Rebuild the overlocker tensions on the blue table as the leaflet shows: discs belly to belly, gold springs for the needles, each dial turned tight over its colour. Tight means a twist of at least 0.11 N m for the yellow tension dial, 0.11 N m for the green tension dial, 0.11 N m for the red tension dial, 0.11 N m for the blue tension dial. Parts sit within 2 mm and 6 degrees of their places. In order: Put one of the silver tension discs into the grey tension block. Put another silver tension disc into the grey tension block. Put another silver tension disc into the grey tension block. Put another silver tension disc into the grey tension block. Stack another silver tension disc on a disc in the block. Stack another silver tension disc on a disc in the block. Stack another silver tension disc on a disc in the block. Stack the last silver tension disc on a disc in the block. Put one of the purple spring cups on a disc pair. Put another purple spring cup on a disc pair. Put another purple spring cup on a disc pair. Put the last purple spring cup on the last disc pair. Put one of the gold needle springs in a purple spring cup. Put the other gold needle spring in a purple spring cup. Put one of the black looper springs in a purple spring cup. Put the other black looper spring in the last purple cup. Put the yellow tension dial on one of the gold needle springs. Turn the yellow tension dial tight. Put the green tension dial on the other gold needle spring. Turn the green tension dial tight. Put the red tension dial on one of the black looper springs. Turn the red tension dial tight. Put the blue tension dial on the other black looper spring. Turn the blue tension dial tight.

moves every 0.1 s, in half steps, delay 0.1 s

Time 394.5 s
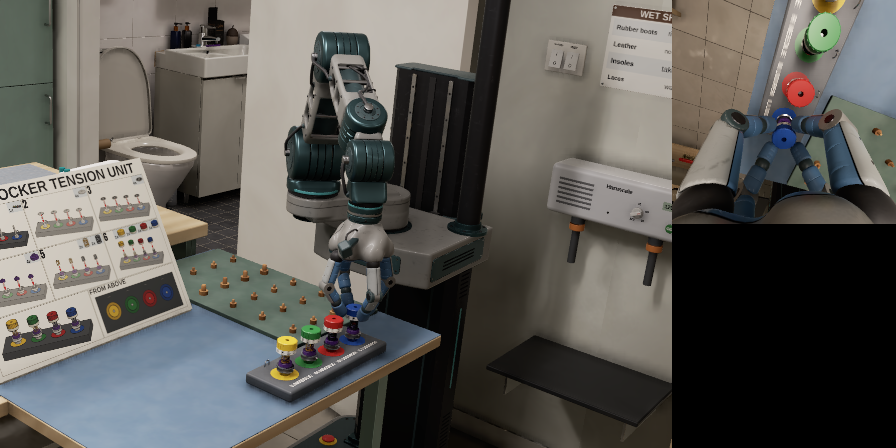C518 R520653632500600500456500590036t500472657i528500658m500528657r473500658e506556695

R499500502500496500500i501500500
R499500502500476500500m500501500
R500500500500450500500
R500500500500420500500
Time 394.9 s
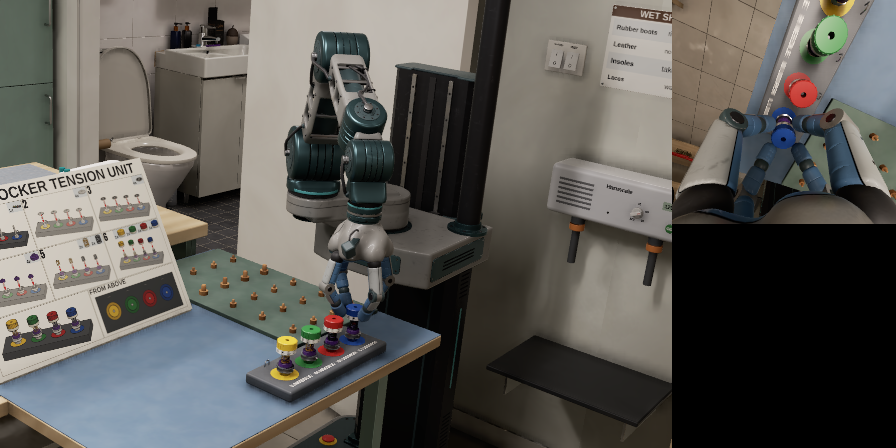C518 R520653632500600500441500581037t500472657i528500658m500528657r472500658e506556695

R500500500500400500500
R500500500500390500500
R500500500500388500500
R500500500500388500500e496508505
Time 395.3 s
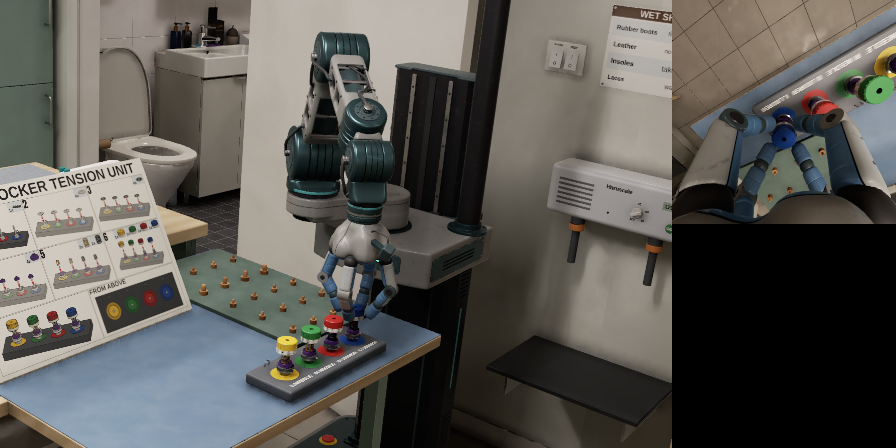C518 R520653632500600500402500518038t500472657i528500658m500528657r472500658e506556695

R500500500500388500500
R500498500500388500500
R501500498500386500500
R500500500500386500500
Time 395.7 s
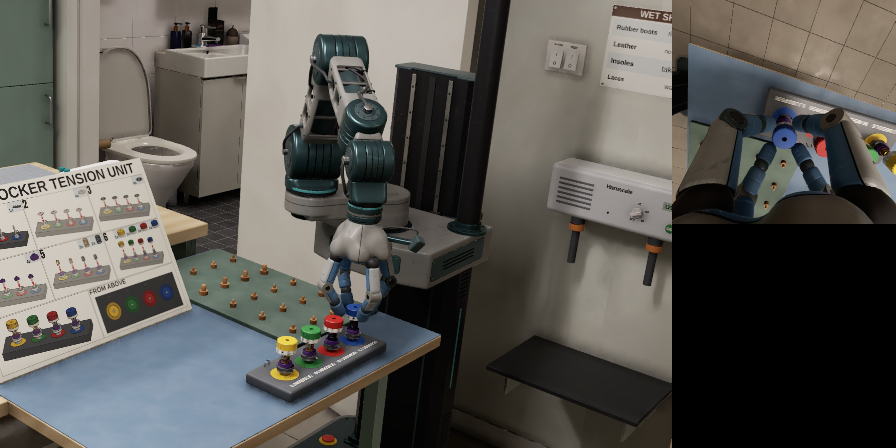C518 R521653632500600500419500441038t500472657i528500658m500529657r472500658e506557695

R499500502500388500500
R500500500500388500500
R500500500500388500500
R500500500500388500500
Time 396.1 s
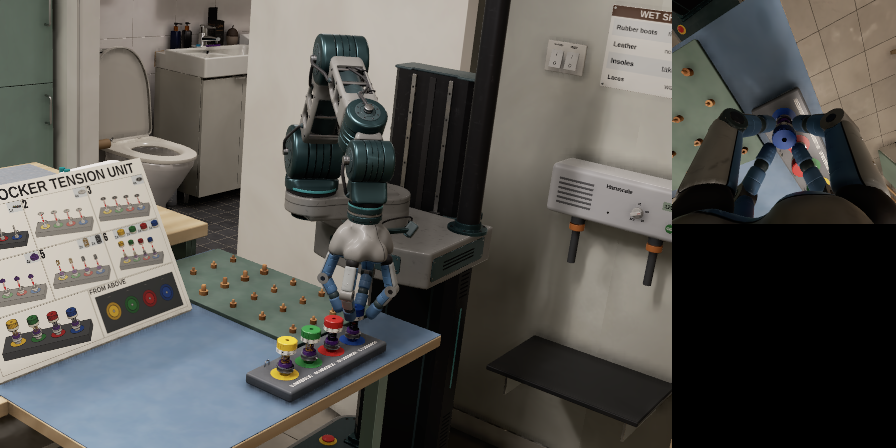C518 R520653632500600500488500401038t500472657i528500658m500529657r472500658e506557696

R500498500500388500500
R500500500500388500500e498508503
R500500500500388500500
R499500502500388500500
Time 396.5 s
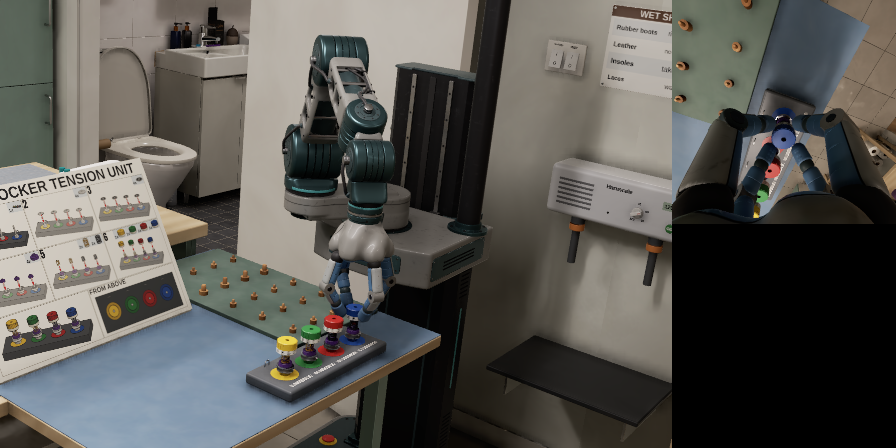C518 R520653632500600500563500423038t500472657i528500658m500529657r472500658e505558696

R500500500500388500500
R501500498500388500500
R500500500500388500500
R500500500500386500500
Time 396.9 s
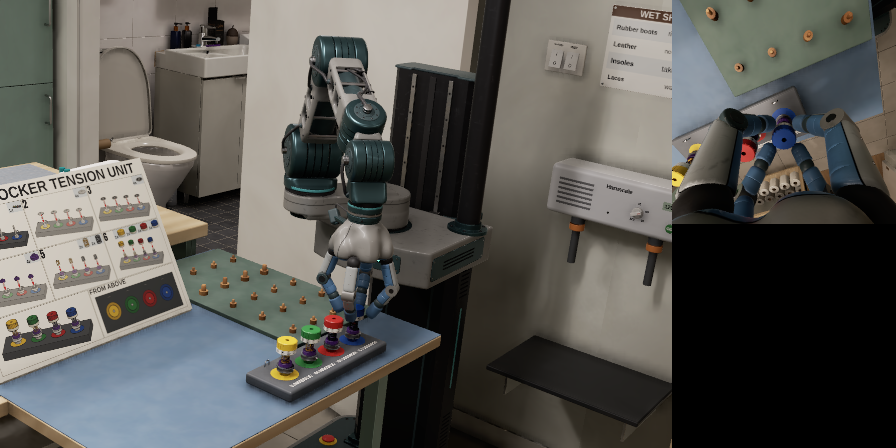C518 R520653632500600500600500493038t500472657i528500658m500529657r472500658e505558696

R500500500500386500500
R500500500497388500500
R500500500497388500500e499508504
R500500500500388500500
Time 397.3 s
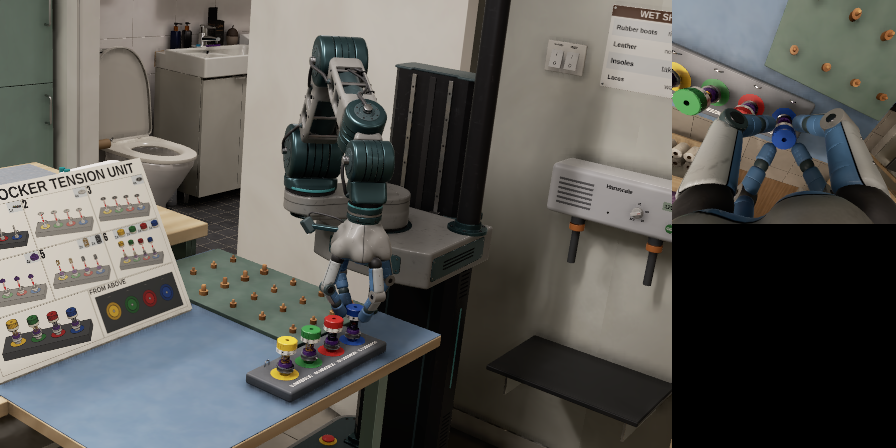C518 R520653632500600500573500568038t500472657i528500658m500529657r472500658e505558696

R499500502500392500500
R500498500500408500500
R500498500500430500500
R500500500500462500500
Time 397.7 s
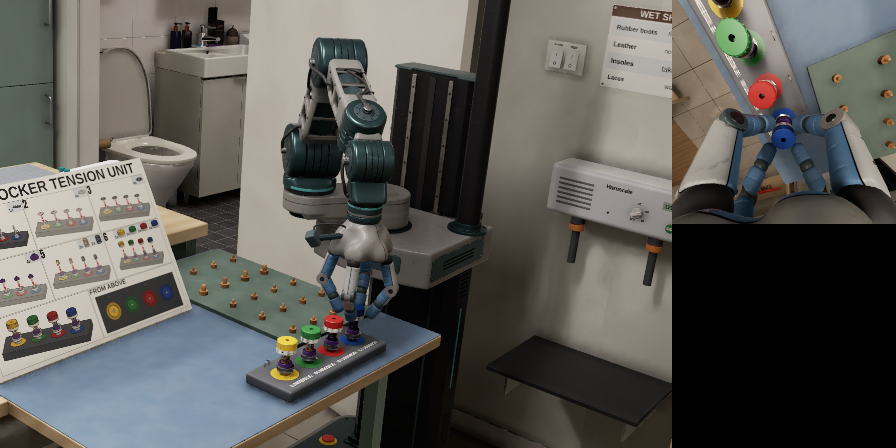C518 R520653632500600500516500599038t500472657i528500658m500529657r472500658e505558696

R500500500500486500500
hold
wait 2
Rt500505500i495500500m500496500r506500499
R500502500
